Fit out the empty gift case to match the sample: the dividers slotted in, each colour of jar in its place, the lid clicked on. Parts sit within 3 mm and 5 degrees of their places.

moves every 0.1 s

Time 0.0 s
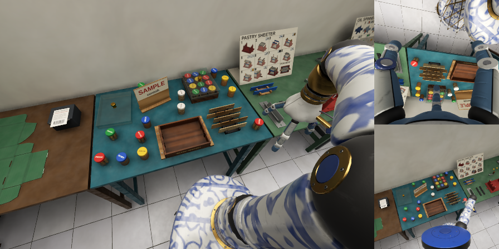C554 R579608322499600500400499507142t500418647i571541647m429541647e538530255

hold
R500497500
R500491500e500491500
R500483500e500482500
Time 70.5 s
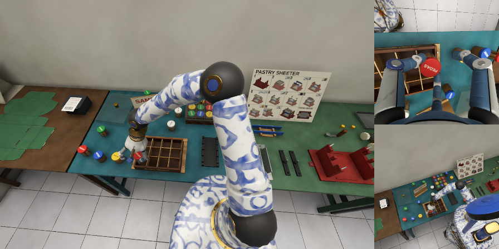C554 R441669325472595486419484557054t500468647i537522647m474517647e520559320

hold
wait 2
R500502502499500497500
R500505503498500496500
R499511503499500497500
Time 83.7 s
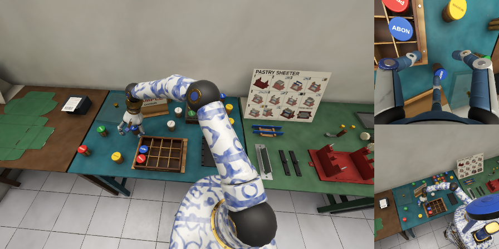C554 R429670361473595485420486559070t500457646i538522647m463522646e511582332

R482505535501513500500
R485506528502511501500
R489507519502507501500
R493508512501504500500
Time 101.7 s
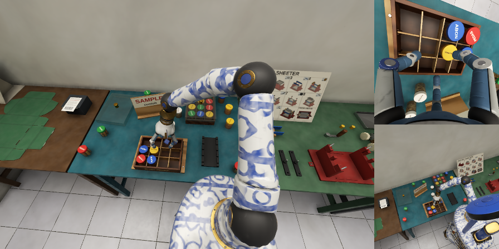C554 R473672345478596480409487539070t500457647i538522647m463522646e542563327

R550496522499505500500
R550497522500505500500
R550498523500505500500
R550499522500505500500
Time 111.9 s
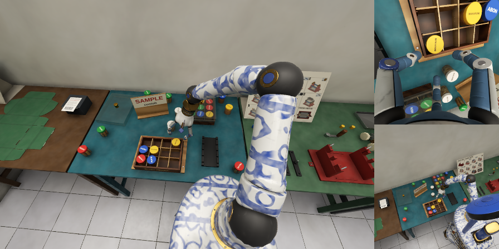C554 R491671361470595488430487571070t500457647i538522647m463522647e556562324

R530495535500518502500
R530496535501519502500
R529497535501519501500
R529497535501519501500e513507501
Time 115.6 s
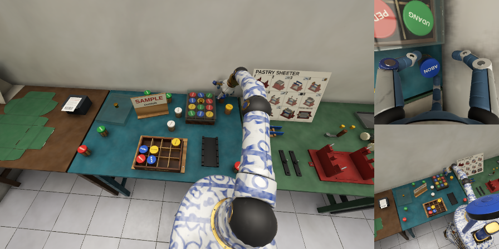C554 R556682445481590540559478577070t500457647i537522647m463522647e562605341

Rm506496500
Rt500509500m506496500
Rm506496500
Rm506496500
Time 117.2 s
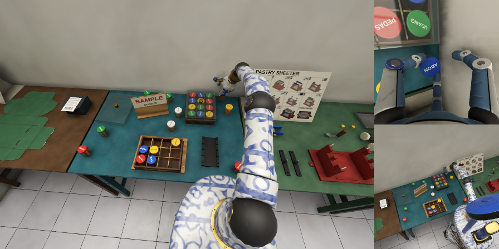C554 R555673443480590540558478578055t500467646i537522647m475516647e562597340

R482458476500494500500
R477463468499494500500
R473470462499494501500e505450474
R470477459499493501500
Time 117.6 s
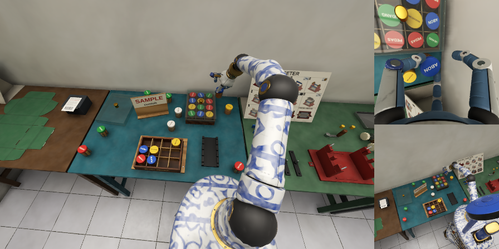C554 R546657430477589538552478583055t500467646i537522647m475516647e564573330

R469482457499493500500
R468487456499493500500
R467490455499493501500
R468493455499493501500
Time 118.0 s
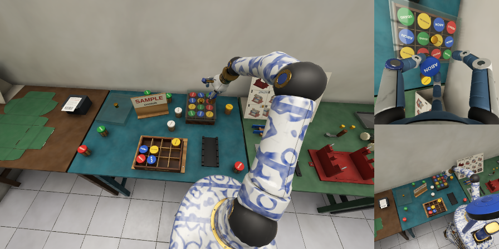C554 R533651411474589536543477587055t500467646i537522647m475516647e563557318

R467496455499493500500
R466498455499493500500
R467499455499493501500
R467500455499493501500
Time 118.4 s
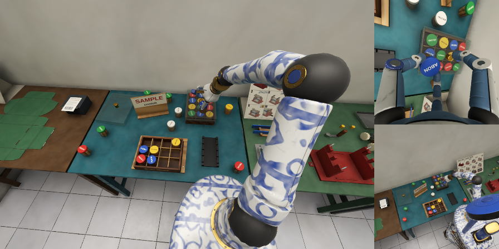C554 R519650391470589533535477591055t500467646i537522647m475516647e559547308

R467502455499493500500
R466504455499493500500
R467506455499493501500
R468507455499493501500
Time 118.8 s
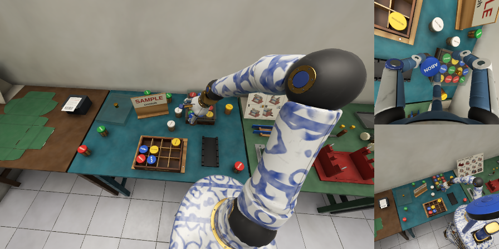C554 R505651371467590530525478594055t500467646i537522647m475516647e554541300

R468508456499493500500
R467509456499493500500
R469511458499494501500
R472512461500494501500
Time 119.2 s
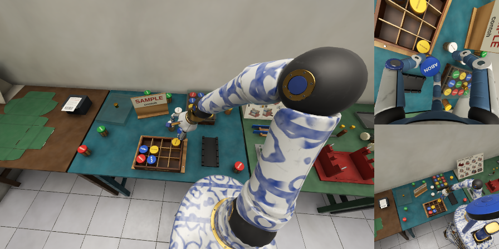C554 R491656352465590526516478596055t500467646i537522647m475516647e547538295

R476513467500495500500
R481513474499497500500
R487512483499498500500
R493511490
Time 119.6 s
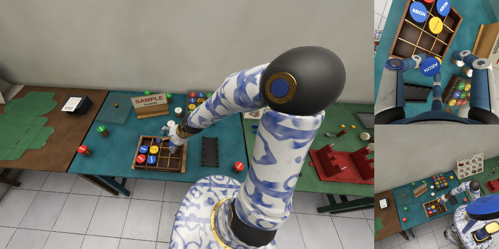C554 R483661340463590524511478597055t500467646i537522647m475516647e540538296

R496507495
hold
hold
hold
hold
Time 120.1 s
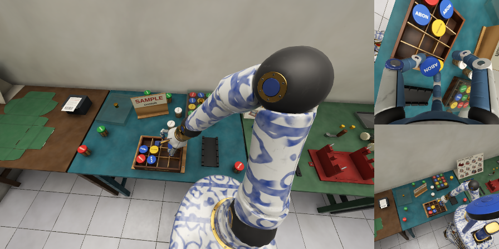C554 R482663339463590524511478597055t500467646i537522647m475516647e539538297

R504502502499500501500
R507505503497500502500
R506514503
R502524501
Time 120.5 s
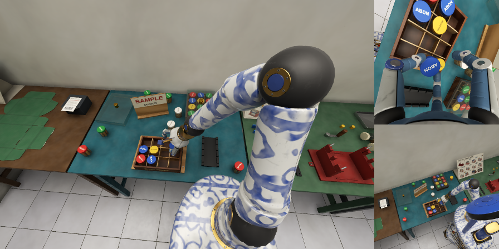C554 R484666340462590522511481598055t500467646i537522647m475516647e542541301

R499529500
R500528500
R501522500
R500515500
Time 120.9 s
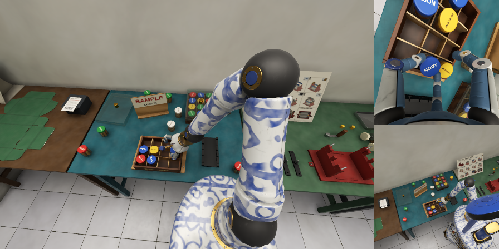C554 R484678340462590522511481598055t500467646i537522647m475516647e539548312

R500507500
R500502500
hold
hold
hold
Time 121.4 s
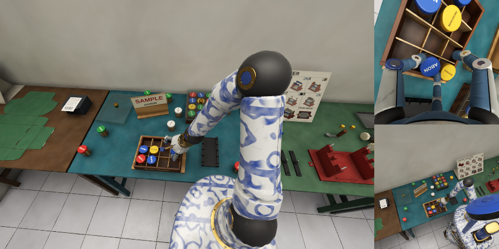C554 R484680340462590522511481598055t500467646i537522647m475516647e538549314

R500501499
R500502499
R500502499
hold
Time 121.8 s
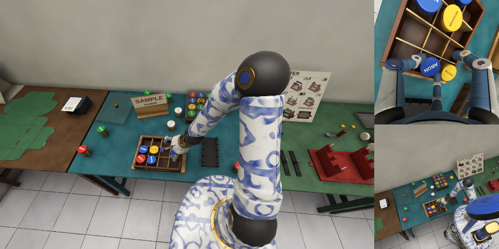C554 R484680340462590522511481598055t500467646i537522647m475516647e537550314

hold
hold
Rt500501500m500499500
Rt500501500m501500500
Rt500499500i501501500m499500500
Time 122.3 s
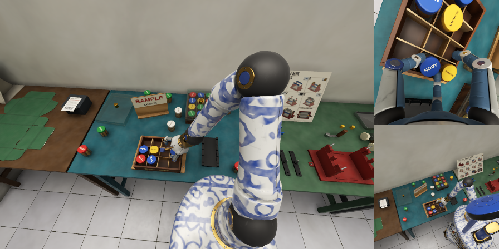C554 R484680340462590522511481598056t500466647i537522647m474517648e537550314

R500499500t500498500i502501500m499500500
Rt500498500i503502500m498500500
R500498500t500497500i503502500m497501500
R500498500t500493500i506503500m491504499
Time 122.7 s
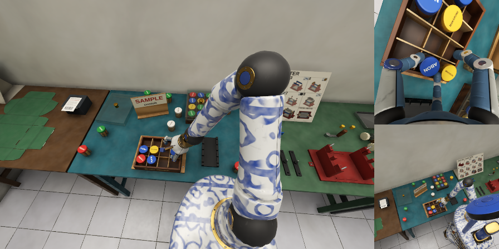C554 R484680340462590522511481598060t500464647i540523647m473518648e538549314

R500497500i504502500m490505499
R500495500i501500500m492503499
R501493501i498499500
R503488503t500499500i496498500
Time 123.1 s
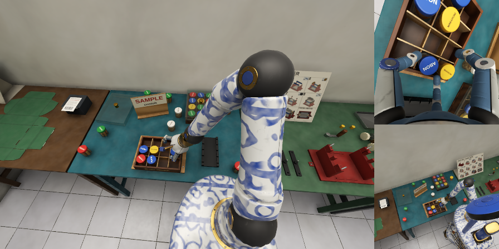C554 R484678340462590522511481598073t500458647i542525647m463522647e538548312

R507484507i496497500
R518485517500502499500i496497500
R528489528499503499500
R535493534499504498500
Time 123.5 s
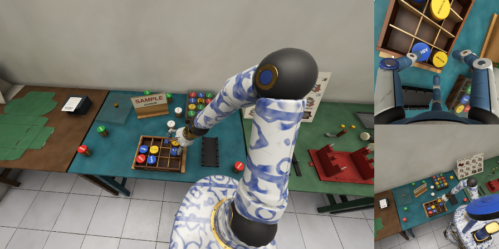C554 R491672347463590522514482597070t500457647i538522647m463521647e546545309

R538495537499505498500
R538496537500505498500
R539497538500505498500
R539498537499505498500
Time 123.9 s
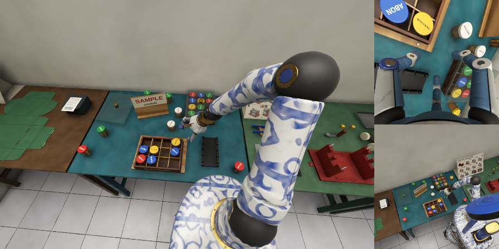C554 R507671363467591524520482596070t500457647i538521647m463521647e556548310

R538498537499505498500e519510507
R538499537499505498500e517512508
R538500537499505497500e514513510
R538500537499506497500e512513511
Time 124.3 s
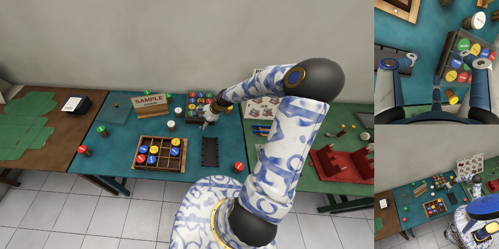C554 R523670379471593524526484595070t500457647i538521647m463521647e564553314

R539500537500506498500e511515511
R538501537500505498500
R538501537499505498500
R538501537499505498500
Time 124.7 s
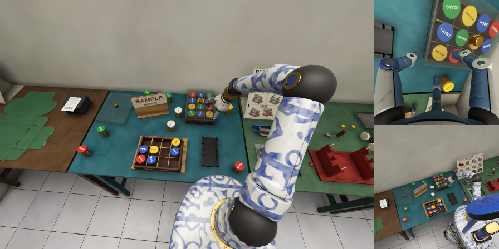C554 R540670396475594524533485593070t500457647i538521647m463521647e569561319

R538502537499505498500
R535503535500505498500
R533504532500505498500
R528504527500504498500
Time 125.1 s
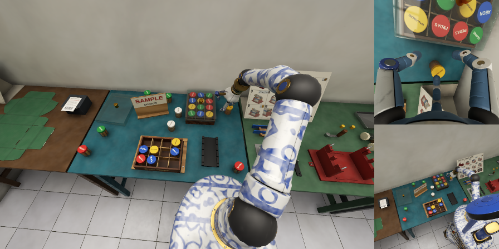C554 R555672412479595524539486591070t500457647i538521647m463522647e572572326

R522504522500503498500
R516504515
R510505510
R505503505
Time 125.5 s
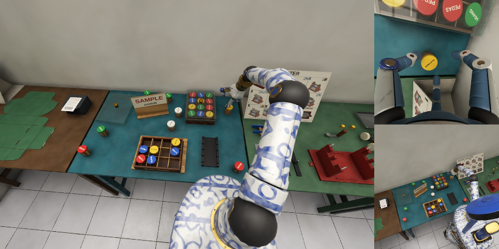C554 R563674419481595524541486590070t500457647i538521647m463522647e572580330

hold
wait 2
R500500500
hold
hold
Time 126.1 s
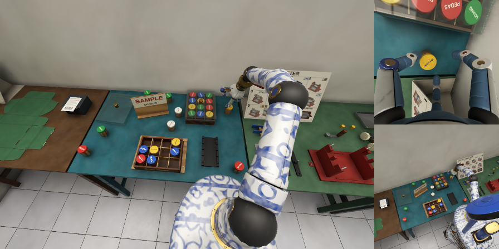C554 R563674419481595524541485590070t500457647i538521647m463522647e572580331

R500507500500501500500
R500515501
R500517501
R500515500
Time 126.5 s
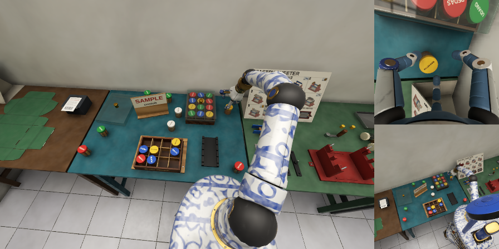C554 R563678420482595524542485590070t500457647i538521647m463522647e572583332

R500511500
R500507500
hold
R500501499
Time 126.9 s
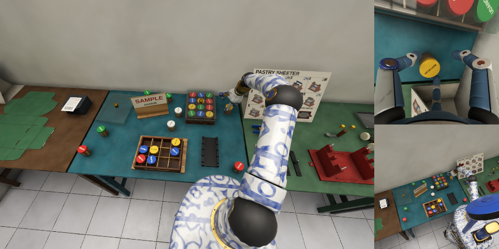C554 R563682420482595525542485590070t500457647i538521647m463522647e572585333

hold
hold
Rt500510500m507496500
Rm506496500
Rt500509500m506496500
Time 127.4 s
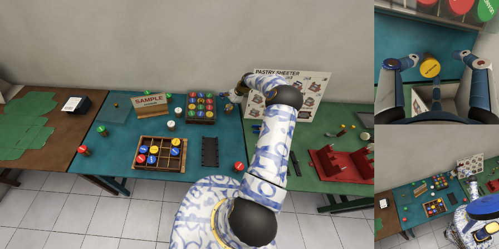C554 R563682420482595525542485589062t500464647i538521647m467519647e572585333

Rm506496500
Rm506496500
Rm506497500
Rt500502499m507496499
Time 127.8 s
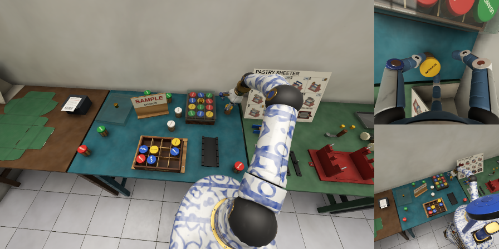C554 R563682420482595525542485589057t500467647i538521647m472517647e572585333

Rt500503499m507495499
Rt500504499m508494498
Rt500506498m508493497
Rt500507499m507491497
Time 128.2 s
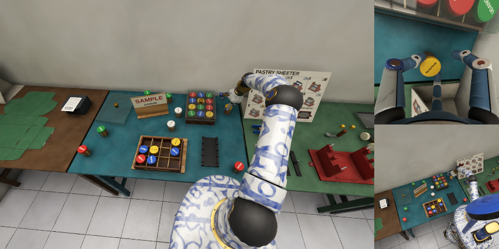C554 R563682420482595525542485589055t500466647i538521647m475517647e572585333

Rt500509498m505490497
R500498500
R499488500
R497477498
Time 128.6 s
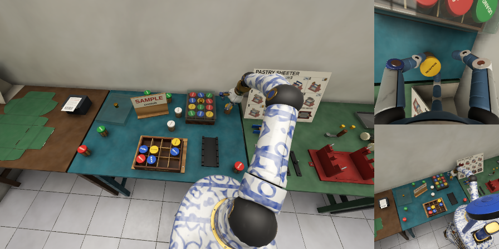C554 R563681420482595525542485589055t500467647i538521647m475516647e572584332

R491468491
R483463483500499501500
R474465475
R467471469500499500500e491460477
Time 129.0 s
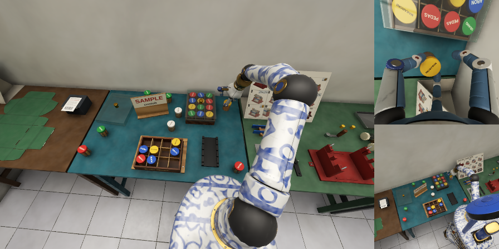C554 R556666413481595525541485590055t500467647i538521647m474516647e570569325

R463477466500499500500
R462482464
R461487463499498501500
R460489463
